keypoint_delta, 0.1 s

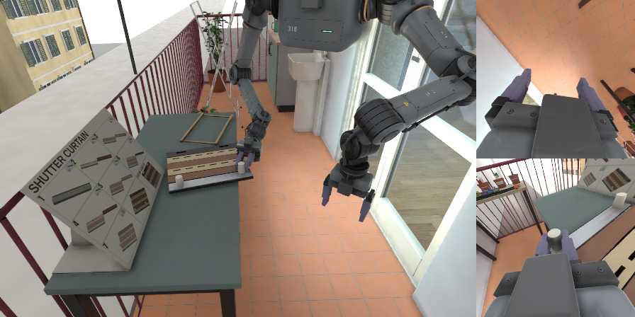R -3 587 856, -32 21 -92, -95 0 33, 26. L 279 541 571, 0 100 0, -79 0 62, 94. Base. Camera 639, -2 54 84, 100 3 0

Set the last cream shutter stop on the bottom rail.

R499504501476500508525500491 L500500500 B500500500
